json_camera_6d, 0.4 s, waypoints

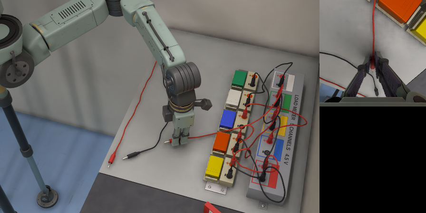R 54 88 1301, -2 64 77, 24 75 -62, 12. Base. Camera 1084, -1 -64 -77
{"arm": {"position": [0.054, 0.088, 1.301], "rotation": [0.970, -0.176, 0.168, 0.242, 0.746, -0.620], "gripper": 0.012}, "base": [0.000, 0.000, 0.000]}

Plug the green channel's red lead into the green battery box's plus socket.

{"arm": {"position": [0.084, 0.013, 1.279], "rotation": [0.844, -0.532, -0.073, 0.370, 0.674, -0.639], "gripper": 0.010}, "base": [0.000, 0.000, 0.000]}
